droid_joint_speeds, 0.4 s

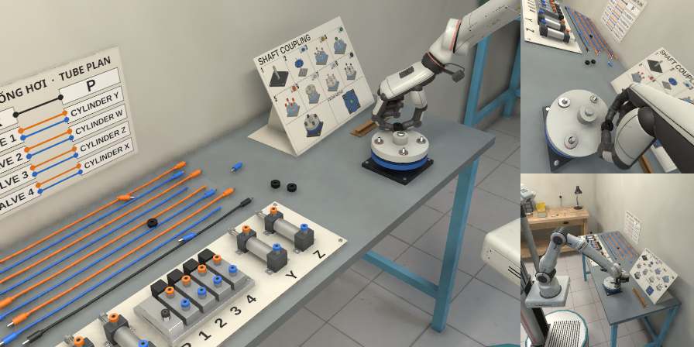R joints 8 21 109 37 52 -114, 616 51 77, 0 0 -100, 56 83 0, 9, tips 23 44 154, 27 85 156, 9 63 99, -14 59 88, -31 59 79. Torso joints 516. Base. Camera -411 1036 880, 73 -39 -56, -50 -87 -4

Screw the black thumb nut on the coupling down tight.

[0.00, 0.00, 0.00, 0.00, 0.00, 0.00, 0.89, -0.002, -0.030, 0.007, -0.007, 0.030, 0.008, 0.000, 0.000, 0.000, 0.000, 0.000, 0.000, 0.000, 0.000, 0.000, 0.000, 0.000, 0.000, 0.000]
